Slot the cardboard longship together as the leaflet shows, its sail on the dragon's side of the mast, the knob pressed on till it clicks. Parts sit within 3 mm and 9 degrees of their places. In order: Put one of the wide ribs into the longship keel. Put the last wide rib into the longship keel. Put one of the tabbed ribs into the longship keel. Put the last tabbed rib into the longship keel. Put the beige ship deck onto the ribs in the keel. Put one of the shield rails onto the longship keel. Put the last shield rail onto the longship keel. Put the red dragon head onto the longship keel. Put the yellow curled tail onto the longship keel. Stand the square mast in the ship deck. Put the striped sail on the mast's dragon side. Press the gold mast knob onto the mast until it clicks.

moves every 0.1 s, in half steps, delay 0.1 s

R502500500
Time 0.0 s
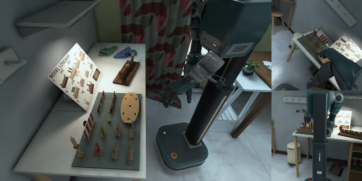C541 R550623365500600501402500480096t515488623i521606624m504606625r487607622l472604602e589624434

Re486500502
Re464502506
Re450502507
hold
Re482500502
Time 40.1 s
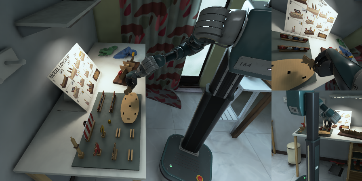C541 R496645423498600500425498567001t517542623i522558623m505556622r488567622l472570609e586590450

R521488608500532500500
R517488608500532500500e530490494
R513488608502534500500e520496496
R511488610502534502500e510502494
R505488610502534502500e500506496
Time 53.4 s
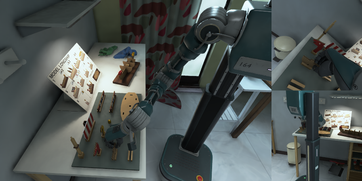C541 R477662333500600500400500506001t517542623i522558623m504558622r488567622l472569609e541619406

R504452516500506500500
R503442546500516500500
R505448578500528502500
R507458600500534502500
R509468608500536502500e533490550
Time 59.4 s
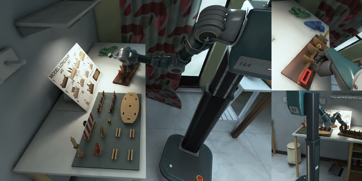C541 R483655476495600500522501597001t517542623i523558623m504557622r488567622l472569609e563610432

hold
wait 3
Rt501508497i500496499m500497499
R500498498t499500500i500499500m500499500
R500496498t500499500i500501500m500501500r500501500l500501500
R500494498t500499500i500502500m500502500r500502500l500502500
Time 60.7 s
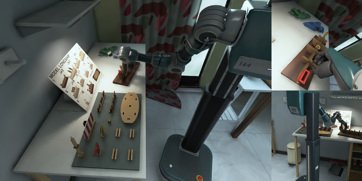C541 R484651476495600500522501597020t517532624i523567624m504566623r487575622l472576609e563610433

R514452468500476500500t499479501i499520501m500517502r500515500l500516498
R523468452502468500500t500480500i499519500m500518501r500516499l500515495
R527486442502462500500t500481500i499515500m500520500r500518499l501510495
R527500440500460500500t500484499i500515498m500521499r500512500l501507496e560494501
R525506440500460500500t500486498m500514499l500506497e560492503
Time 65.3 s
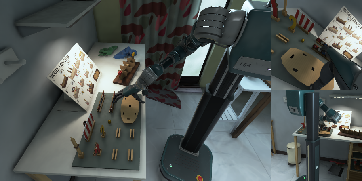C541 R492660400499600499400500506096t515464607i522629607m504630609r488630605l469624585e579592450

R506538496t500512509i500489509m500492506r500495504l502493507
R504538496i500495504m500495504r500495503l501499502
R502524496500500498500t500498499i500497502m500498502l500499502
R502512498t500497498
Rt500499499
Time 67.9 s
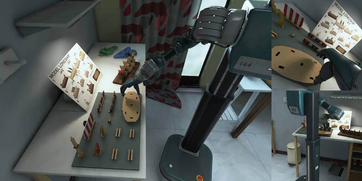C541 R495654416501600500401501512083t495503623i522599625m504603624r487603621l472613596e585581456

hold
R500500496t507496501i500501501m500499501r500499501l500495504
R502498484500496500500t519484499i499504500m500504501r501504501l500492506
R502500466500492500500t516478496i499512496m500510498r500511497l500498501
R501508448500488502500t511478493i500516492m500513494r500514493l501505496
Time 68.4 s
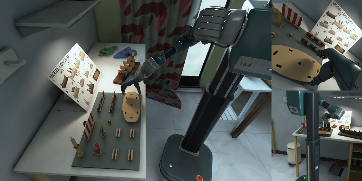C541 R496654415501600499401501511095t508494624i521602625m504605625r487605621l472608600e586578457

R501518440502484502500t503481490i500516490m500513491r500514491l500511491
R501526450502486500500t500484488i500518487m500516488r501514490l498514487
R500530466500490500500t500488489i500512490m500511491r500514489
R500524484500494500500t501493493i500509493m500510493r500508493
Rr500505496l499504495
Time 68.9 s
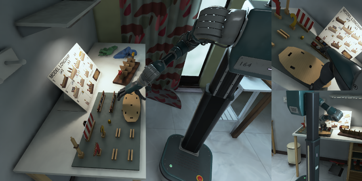C541 R495659404500600500400500500096t514466608i521627609m504626611r488628607l471621588e582585454

Rm500503498
hold
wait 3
R500516488t500504504i500495505m500496504r500496504l501496505
R500532478t500510508i500489509m500490508r500490508l502495506
R500540480498498500500t500512510m500488510r500488510l501495505
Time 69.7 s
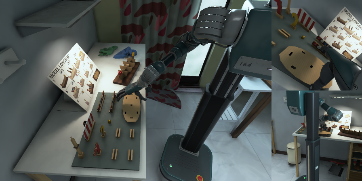C541 R495661404500600500400500499096t515465607i521629608m504630609r488630605l470623586e582587453

R500536490i500492505m500494504r500494504l501495505
R502524496t500503502i500498501m500499500r500496503l500496504e494508496
Rt500497497i500496502m500499499
R500500498t500494496i500499501m500498502
Rt500501500i500499501
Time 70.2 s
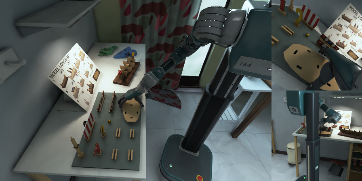C541 R495668401500600499400500498096t515476616i521618617m504620616r488619615l471615594e581591450

Ri500499501m500501500
Rt500511505i500494503m500498500
Rt491502501i501496503m500494503r499492503
Rt491509504i501496502m500495503
Rt491513505i500495503m500495503r499492503
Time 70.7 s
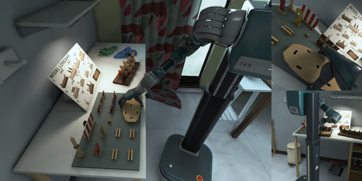C541 R495668401500600499400500498096t512480618i521613620m504616619r488616616l471615595e581591450

Rt490514504i500493503m500494503r500493503
Rt488514502i500493503m500493502r500494502
Rt489516502i500492503m500492502r501493502
Rt492518503m500492501
Ri499495501
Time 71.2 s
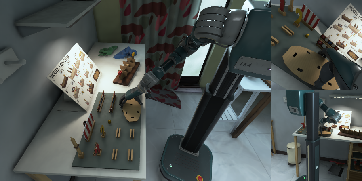C541 R495668401500600499400500498096t495485618i522609622m504610622r487610619l471615595e581591450

Rr500493502
Rt501518505i499497501
hold
hold
hold
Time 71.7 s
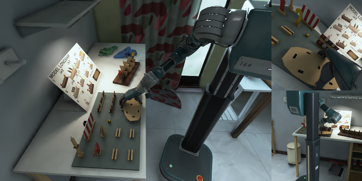C541 R495668401500600499400500498096t492485618i521608622m504609622r487610618l471615595e581591450

Rt500509503i500498501m500496501r500496501
Rt499500500i500499500m500499500r500499500
Rt500499499i500501499m500501499r500501499l500501499
Rt500499499i500502499m500502499r500502499l500502498
Rt500498498i500503498m500503498r500503498l500503497
Ri500503498m500503498r500503498l499504496
Rt504495498i500503498m500503498r500503498
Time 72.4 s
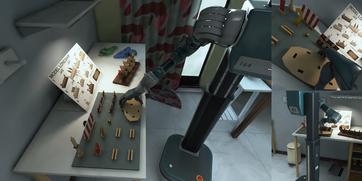C541 R495668401500600499400500498096t492482616i522611621m504612621r487613617l472615594e581591450

Rt513496501i500503499m500502500l500502498
Rt516498502r500501501l501500500
Rt514500502i499501499l500499501
R502498502502492500500t509500501l500498502
R502500508502480500500t505500501l500497502
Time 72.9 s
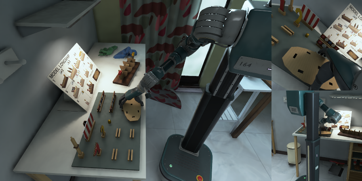C541 R495668401500600499400500498096t510479617i521614619m504615620r487616616l472615594e581591450

R502500510502478500500t503500501
R502500506500486500500t502500500
hold
Rt501500500
Rl500500501
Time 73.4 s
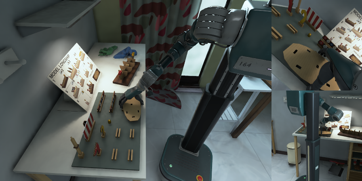C541 R495668403500600500401500486096t515479618i521614619m504615620r487616617l472612596e578585455

hold
hold
hold
Rt499499500i501497502m500497503r500497503
Rt500507503m500493502r500491503
Rt501513505i501497502m500492502r500491503
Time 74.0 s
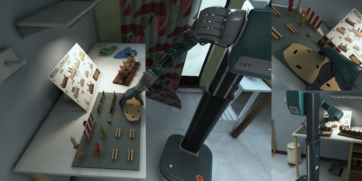C541 R495668403500600500401500486096t514478618i521613620m504613622r487614618l472612597e578585455

Rt501513505i500496502m500492501r500491503
Rt500515505i500495502m500493502r500491502
Rt498516505i500495502
Rt497517505i499495502
Rt496517505m500494501
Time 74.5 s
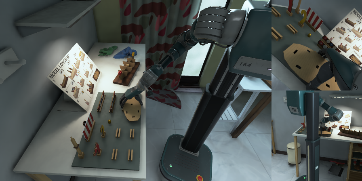C541 R495668403500600500401500486096t515484621i522609622m504608623r487607620l472612597e578585455

Rt496517505r501493502
Rt496517505
hold
R502504500
R502500502
R502480508502502502500
R504458520502504502500
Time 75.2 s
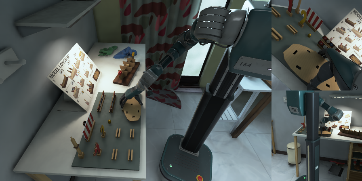C541 R495667403501600500401501486096t513484621i521609622m504609623r487607620l472612597e578585455

R509442544500508500500e532456518
R513442572500510500500e568470501
R515450592500512500500e590490483
R517460600500512500500e586500473
R515470604500512500500e568500475
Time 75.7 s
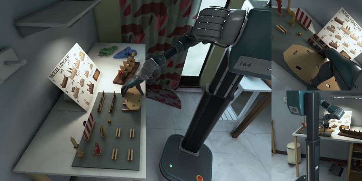C541 R497655417501600500400501493096t513484621i521609622m503609623r487607620l472612597e591578456

R511474606500512500500e552498479
R507476606500512500500e534498484
R503474606500512500500e518496492
R499476606500512500500e506498498
R493474606502512500500e494498504
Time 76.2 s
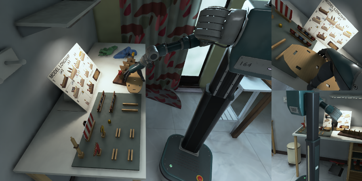C541 R500648444501600499400501504096t513484621i521609622m503609623r487607620l472612597e603577451

R485476606502512500500e480500510
R477474604500512500500e468502514
R471474604500514500500e458520508
R467474602502514500500e450540499
R465480600502512500500e436554493
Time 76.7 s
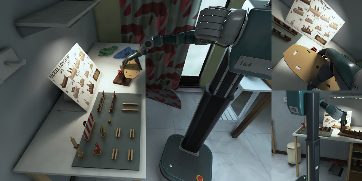C541 R495642472501600499401501515096t513484621i521609622m503609623r487607620l472612597e598578453

R465488600502512500500e422556491
R467508594500512500500e414556487
R469528580502512498500e412552483
R479542552502508498500e432536485
R490540524502506500500e458520490
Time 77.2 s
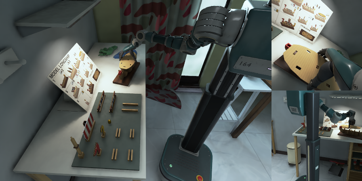C541 R486642497501600498403501525096t513484621i521609622m503609623r487607620l472612597e580592450

R500526506
hold
hold
R500500498
hold
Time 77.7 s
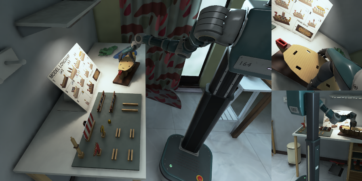C541 R485647501501600498404501528096t513484621i521609622m503609623r487607620l472612597e575594449

hold
hold
R498500496500502500500
R498502494
R498502494498502500500
R500500496
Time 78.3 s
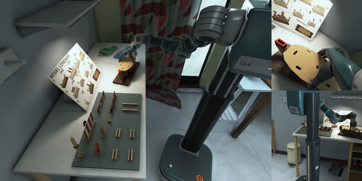C541 R484648501501600498404501529096t513484621i521609622m503609623r487607620l472612597e575594448

hold
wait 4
R500500498
R500504498
R500508496500500498500
R500508496
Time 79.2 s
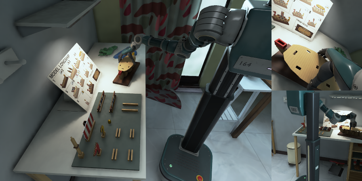C541 R484649501501600497404502529096t513484621i521609622m503609623r487607620l472612597e574595448

R502508498
R502508498
R502508498
R500506496
R502506496
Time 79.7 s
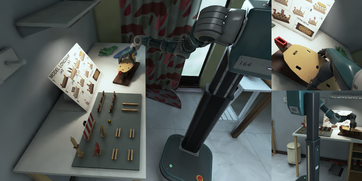C541 R484651501502600497404503529096t513484621i521609622m503609623r487607620l472612597e573595448

hold
R502500498
R500498498
hold
hold
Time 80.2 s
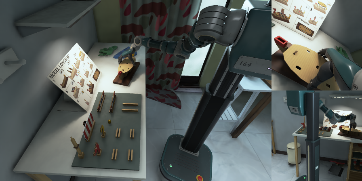C541 R484652500502600497404503529096t513484621i521609622m503609623r487607620l472612597e573595448

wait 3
Rt498512504i500497501m500496501r501495501
R502496496t500503501i500499500m500499500r500499500
Rt500499500i500501500m500501500r500501500
R502494498t500499500i500502499m500502499r500501500l500502499
R500488498t500498499i500502499r500502500l500503498
R500482498i500503498m500503498r500503500l500503497
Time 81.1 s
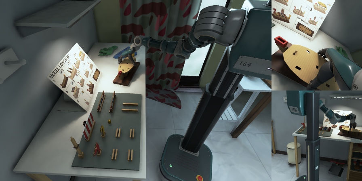C541 R484652501502600497404503529096t513482621i521610621m503610622r487609620l472613596e573595448

R500476496t500492495i500507496m500507496r500508496l499505495
R502474496t502491494i500510494m500510494r501510493l498507493
R502480496t500494496i500506496m501507496r501509493l499505495
R502490498t500498498l500501499
Rt501500500r500502499l501498502
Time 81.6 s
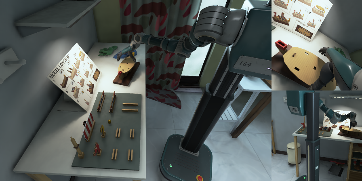C541 R484647500502600497404503529096t514473615i521620616m504620617r488620613l471621588e575594449

Rl501497503
R500496494t501503501i500497502m500497502r500498502l500500501
R502484476500498500500t501509505i500492506m500492506r500492505l500496504
R505472454500496500500t500512507i500488508m500488508r500487508l501491508
R507476426502494500500i500487507m500488506r500487507l501488509
R507490406502494502500i500485504m500487503r500488504l500489508
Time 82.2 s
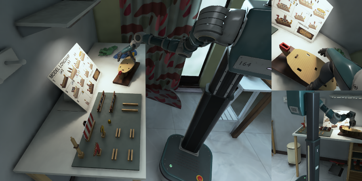C541 R484644496502600497404503528096t515481620i521613621m504613622r488614618l472614596e577594449

R505504392500492502500t500507502i500487502m500488501r500488501l500490506
R505510390500492500500t500511502i500490500m500489500r500488500l500492505
R501512392500492500500t500511502i500490500m500488500r500488500l500494503
R497514392500492500500t500506501i500487500m500488500r500488500e514534460
R491514392500492500500t500505500i500487500m500488500r500488500l500495502
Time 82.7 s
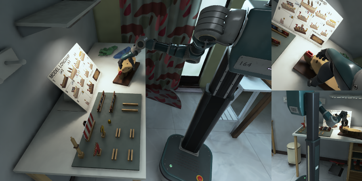C541 R486644471501600499402501522083t515495624i521592625m504593625r488593621l472598605e587600441

R485518386498490500500t500509500i502487500m500488500r500488500l500494503
R479520390498490500500t500511500i502487500m500488500r500488500l501489503
R471518392498490500500t500511500i501488500m500488500r500488500l501486502
R465516390500490500500t500511500i502489500m500489500r500489500l500486501
R459516388500490500500t500511500i502496501m500495500r500495500l500489500
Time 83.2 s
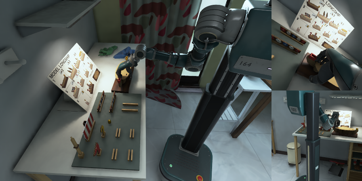C541 R481648446500600500401500516050t515508625i519573625m504574625r488574622l473584609e587608431

R453522383498488498500t500511500i503497501m500496500r500497500l500490500
R449532381496488496500t500511500i503500501l500497500
R445544381494488496500t500502500i504502501l500496500
R447558387490488494500t501508498i504501500m500501501l499498500
R455572413488488492500t501514496i503498499m500498499
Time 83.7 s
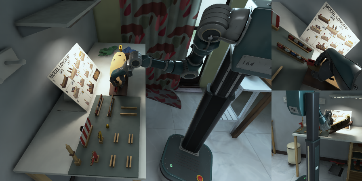C541 R472647423497600505401496511025t515523625i517561624m504565625r489548612l476569609e577615423

R470548460t501513497i501495499
R496514484t500506499i500498500
R506500494t499493503i500507502m500503501
hold
hold
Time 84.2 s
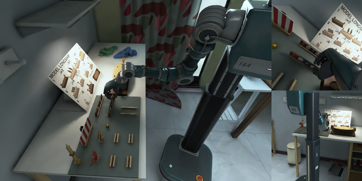C541 R465657409500600500400500505014t515534623i521561624m504564624r488567621l472569609e571619417

hold
hold
R502498498
hold
hold
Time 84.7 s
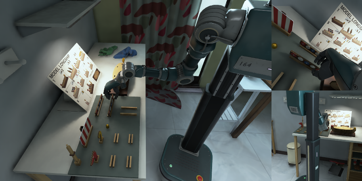C541 R465657409500600499400500505024t515528625i521566625m504566625r488567621l472569609e571619417

hold
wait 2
R496514500
R492526502502498500500
R492532502
R496528500e496506488
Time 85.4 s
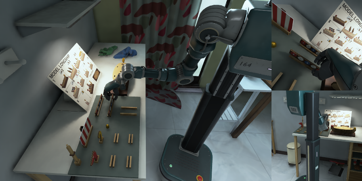C541 R464661410500600500400500505024t515528625i521566625m504566625r488567621l472569609e571619417

R500518498
hold
hold
Rt501508500i501496500m499496501
Rt502514498i501491498m500492497
Rt502515497m500492497
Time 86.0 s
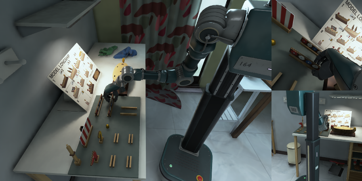C541 R463664410500600500400500505022t515529625i521566625m504565625r488567621l472569609e570620415

Rt502515495i500492497m500492496
Rt502514495i500492497m500492496
Rt502515494
Rt502516493i499492497m501493496
Rt501517493
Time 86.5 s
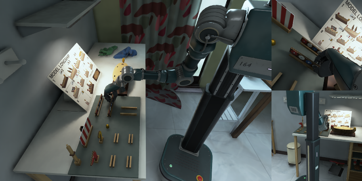C541 R463664410500600500400500505002t517541623i522558623m504558622r488567621l472569609e570620415

hold
hold
R500474500
R500446500
R502416502500498502500
R504402508498498502500
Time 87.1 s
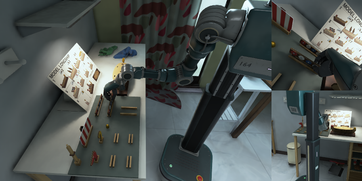C541 R463659410500600500400500504001t517542623i522558624m505558622r488567621l472569609e570619417

R504398524498498502500
R503406544498498500500
R503436570498496500500
R505466592
R505494606500498502500
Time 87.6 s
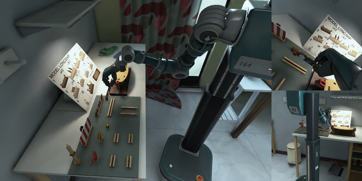C541 R464636419499600499400499502001t517542623i522558624m505558622r488567621l472569609e567614427

R505506608500498502500
R507512610498498502500
R507510610498498502500
R507506608
R505504606500498502500e486474530
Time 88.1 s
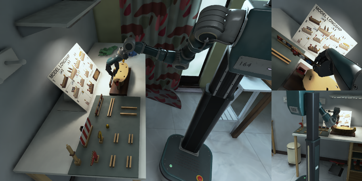C541 R465637447498600497400498500001t517542623i522558624m505558622r488567621l472569609e570606437

R505504602e480474526
R505508594500498502500e478476524
R503514572
R503520546
R502514522
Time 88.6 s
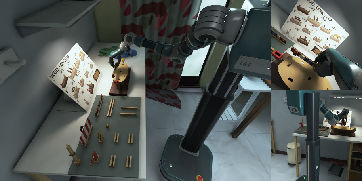C541 R466639472497600496400497498001t517542623i522558624m505558622r488567621l472569609e567600444

hold
hold
hold
hold
hold
hold
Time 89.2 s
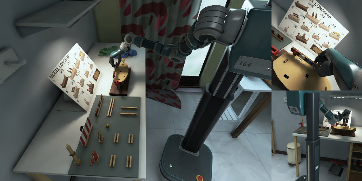C541 R466641475496600497400496499001t517542623i522558624m505558622r488567621l472569609e566599444

R500504496500502496500
R500508496498504492500
R500506496
hold
hold
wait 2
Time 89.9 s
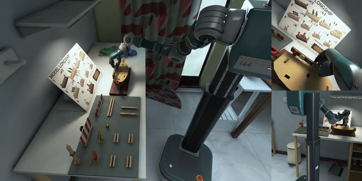C541 R466643475500600496400500500001t517542623i522558624m505558622r488567621l472569609e565599445

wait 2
R500500498500500498500
R500504498
R500508498500500498500
R500510496
R500510496
R502512496
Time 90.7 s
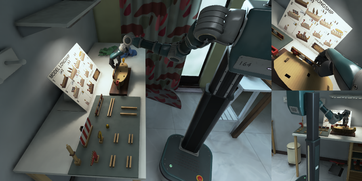C541 R466644475501600495400501500001t517542623i522558624m505558622r488567621l472569609e564599445

R502498496
hold
hold
hold
hold
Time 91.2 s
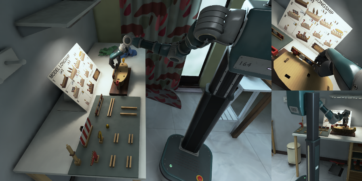C541 R465644475501600495400501500001t517542623i522558624m505557622r488567621l472569609e564599445

hold
R498496498498502494500
R496492498498502490500
R496492498
hold
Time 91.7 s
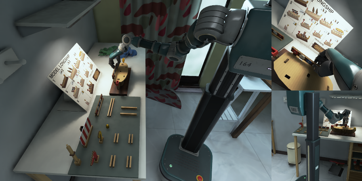C541 R465643475505600495400505501001t517542623i522558624m505557622r488567621l472569609e562598446

hold
hold
hold
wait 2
R502500496500498502500
R506502496502498506500
